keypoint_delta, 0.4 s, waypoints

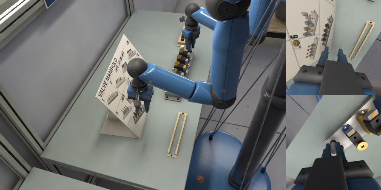R 191 867 1151, 0 100 0, -79 0 -62, 21. L -73 812 678, -1 100 0, 96 1 -28, 33. Base. Camera 953, -6 73 68, 100 9 0

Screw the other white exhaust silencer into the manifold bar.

R501512501482500485514499511 L500500500500500500500500500 B500500500
